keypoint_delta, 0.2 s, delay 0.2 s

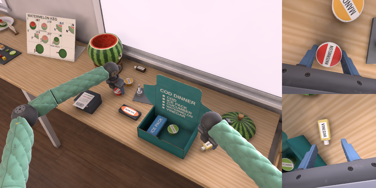R 281 1004 631, 14 98 16, 57 5 -82, 60. L -192 1074 1067, 9 98 16, 85 1 -52, 57. Base. Camera 1095, -3 72 69, 100 5 0

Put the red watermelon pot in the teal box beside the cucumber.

R500501501 L502453499496500502503501498 B500500500
